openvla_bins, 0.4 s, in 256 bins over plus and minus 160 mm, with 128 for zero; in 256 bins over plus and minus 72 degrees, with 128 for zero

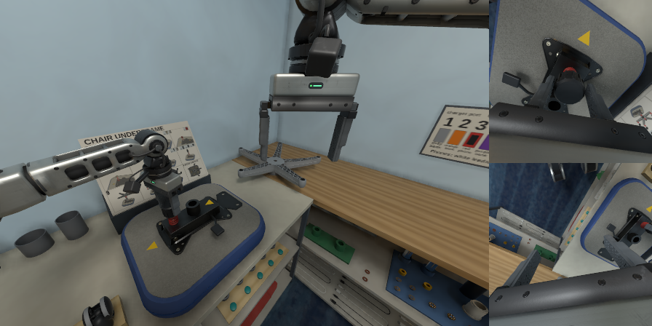R 94 -18 284, 0 89 46, -100 -1 3, 110. L -232 136 503, 0 89 46, -86 -23 45, 54. Base. Head 2 27. Camera 545, 0 -89 -46

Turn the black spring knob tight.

128 128 128 128 128 128 255 128 128 128 128 102 114 125 128 128 128 128 128
